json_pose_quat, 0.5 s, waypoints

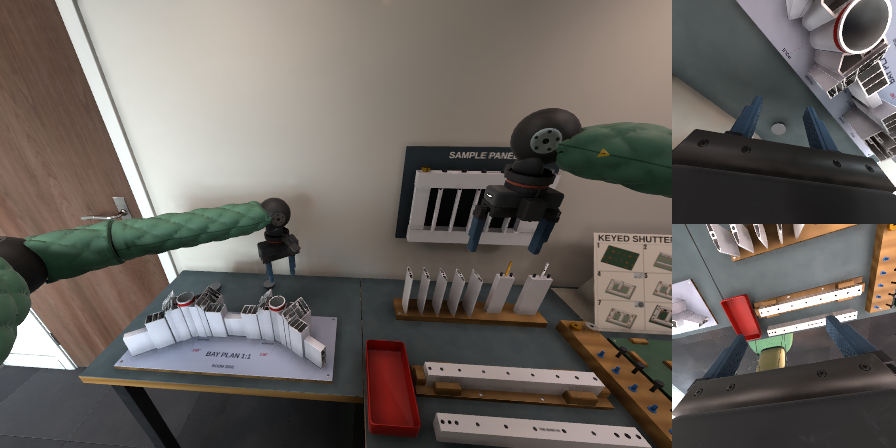R 595 -302 374, 0 0 -100, 0 -100 0, 110. L 748 218 149, -1 0 -100, -56 83 1, 57. Base. Camera 153 5 641, 89 6 -46, 7 -100 0
{"right": {"position": [0.595, -0.302, 0.374], "rotation": [0.000, 1.000, 0.000, -0.001], "gripper": 0.110}, "left": {"position": [0.748, 0.218, 0.149], "rotation": [0.005, 0.295, -0.955, -0.001], "gripper": 0.057}, "base": [0.000, 0.000, 0.000]}

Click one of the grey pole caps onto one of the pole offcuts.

{"right": {"position": [0.596, -0.301, 0.373]}, "left": {"position": [0.846, 0.305, 0.052], "rotation": [0.001, 0.429, -0.903, 0.001]}}
